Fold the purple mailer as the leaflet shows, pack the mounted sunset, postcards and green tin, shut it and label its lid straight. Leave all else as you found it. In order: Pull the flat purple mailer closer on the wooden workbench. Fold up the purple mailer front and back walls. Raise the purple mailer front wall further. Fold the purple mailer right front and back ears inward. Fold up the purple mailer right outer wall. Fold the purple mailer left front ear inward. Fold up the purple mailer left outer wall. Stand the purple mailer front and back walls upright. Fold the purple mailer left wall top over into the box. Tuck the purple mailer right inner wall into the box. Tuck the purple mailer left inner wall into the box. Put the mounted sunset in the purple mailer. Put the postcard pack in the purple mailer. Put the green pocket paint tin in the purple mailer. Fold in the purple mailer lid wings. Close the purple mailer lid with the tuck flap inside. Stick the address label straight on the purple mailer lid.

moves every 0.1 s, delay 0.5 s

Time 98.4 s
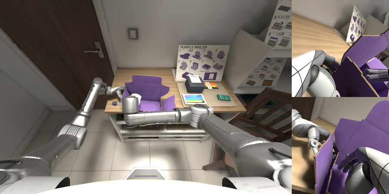C550 R480646356490598515523487597065t512511635i525591637m506593635r489595632e567610313 L473649374575536444445485418070t512488634i525404635m506400636r488406631e416624294 E500550

R498495497517497497500t500499500i500502500r500501500e495498502 Lt500496500r500501500
R498495497518497497500t500497500i500505500m500506500r500505500e495498502 Lt500497500
R498495496518497497500t500501500i500503500m500503500r500503500e494498502 Lt499500500i499505500
R498495496517497496500t500499500i500505500m500505500r500505500e494502498 Lt499502500m500499500
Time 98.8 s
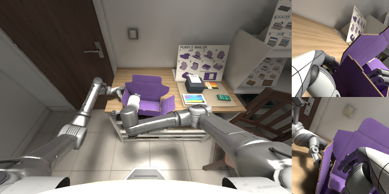C550 R479643356492592538519464592071t511507634i525593636m506594635r489596632e567610313 L473649375575536444446484418068t512487634i525405635m507400636r488406631e416624294 E500550

R498496496517497495500t500502501i500502500m500502500r500502500e495507494 Li499504500
R497497496517497494500t500499501i500505500m500505500r500505500e496510491 Lt499503500
R497497496516497494500t500502501i500502500m500502500r500502500e496511491
R497497495516497494500t500502501i500505500m500505500r500505500e498510492
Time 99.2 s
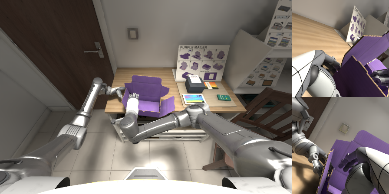C550 R478641355493580560512441580085t510498633i525599636m507599635r489600632e565609314 L473649374575536444445484418063t513485634i525408635m507403636r489407631e416624294 E500550

R497497495517497494500t500502501i500504500m500505500r500505500e498509492
R498497498512498496500e499506494
R500499500505499498500t501505502 Lt500501500
Rt501508503
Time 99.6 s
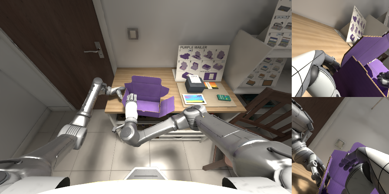C550 R477638354495563578504422563096t509492633i525604636m507603635r488604632e563612312 L473649374575536444446485418066t512487634i525407635m507402636r489407631e416624294 E500550

Rt501509503
Rt501508503i500501500m500501500r500501499
R501500501502501498500t501508503 L502500496500497501500t500496499i500507500m500501499
R500500500502501494500t501507502i500501500m500501500e497503497 L503500494500491501500t500494499i500508500
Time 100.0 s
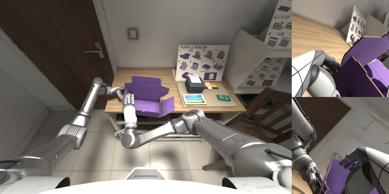C550 R475636352496546589495411545104t508487632i525610636m507609635r488610632e562615309 L473649375575536444446485418067t512488634i524407635m507402636r488407631e416624294 E500550

R498500499502502492500t501508502 L504501492499487501500t500494500m500501500r500501500
R498499499503502493500e496505495 L505501491499486500500t500496500r500501500
R499500503497501495500t501508503e502508492 L504501493500490500500t500497500
R501501508488500498500t501509503 Lt499498500r500501500
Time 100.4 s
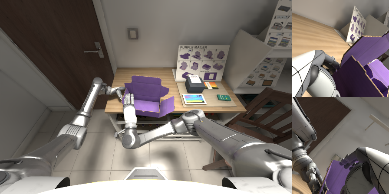C550 R475636352496545589494411544104t509489633i525610636m507610635r488611631e562615309 L473649375575536445446484417068t512488634i524406635m507402636r488407631e416624294 E500550

R502501511483499501500 Lt500496500i499509500m500503500
R502502512482500502500t501507502 L502500498t500496500
R503502511483501503500t500505502i500499500r500498500 Lt500497500i499508500m500502500r500501500
R505502510485503506500t500509503i500496501m500497500r500494500 L502500497500499500500t500499500i499507500
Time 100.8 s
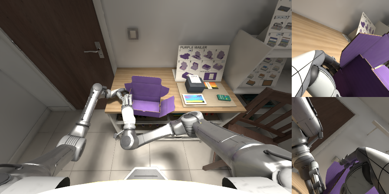C550 R474637351502543590485411543104t509488632i525611635m507611635r488612631e561617307 L474649373583536459462484409062t513484634i525408635m507403635r489405631e415630284 E500550

R508502508489507509500t500509503 Li499506500m500499500
R510502505494511511500t500509503e496508492 Lt499500500
R510502503497513512500t500509502e493509490 Lt500501500i500505500
R510502502497514512500t500508502e491511487 Lr500500499
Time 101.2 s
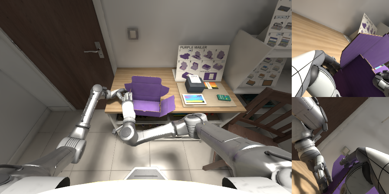C550 R474638355501565576486425565104t509489632i525611635m507612635r488612631e564618306 L474649373584537460463484408061t513484634i525409635m506405635r489405631e415632282 E500550

R511503502495514511500t500508502e490511487 Lt500502500
R511504503493514511500t500507502e490510488
R509505503490513510500t500507501e489508489 Lr500501501
R508506503487511508500t500506501 Lt499504500i499501500m500504500r500504501
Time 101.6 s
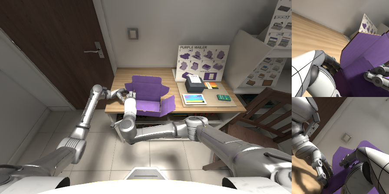C550 R477639357499576565503435576102t509490633i525607636m508609635r488606631e564621303 L474649373584536460464484408062t513484634i525408635m507404635r489405631e416632282 E500550

R506508504485509506500 Li499502500m500505500r500505501
R505508504483506505500t500507501i500497500m499497500r500497500 Lr500505500
R504506502487504503500t500507501 Lt500501500i499503500m500504500r500505500
Rt500507501 Lm500505500r500505500
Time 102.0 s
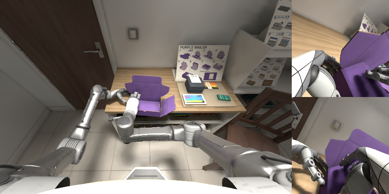C550 R480641357498583556531447579099t509492634i525607636m508609635r488606631e560626297 L475649373584536461464484408064t513486634i526408635m507404635r489405631e416632282 E500550

Rt500507501i500499500m499497500r500499500 Li499503500
R501501500t500507502m499497501 Lm500505499r500505500
R501501500500500501500t500507502
R502502500496501503500t500507502 Lm500505499
